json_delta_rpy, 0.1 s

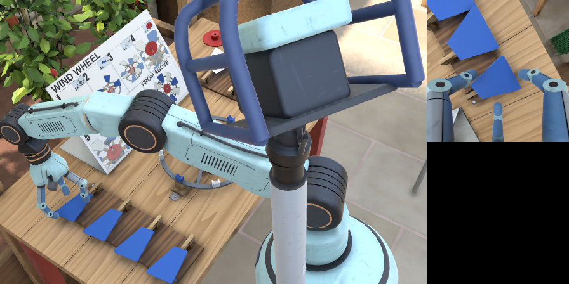R 557 205 67, -34 3 -94, 82 49 -28, 82, tips 0 -49 147, 42 24 146, -43 24 146. Base. Camera -193 621 1157, 37 -54 -75, -84 -55 -2

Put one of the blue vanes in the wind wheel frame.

{"arm": {"position": {"x": -1.3, "y": 0.3, "z": -6.0}, "grip": 0.58}}
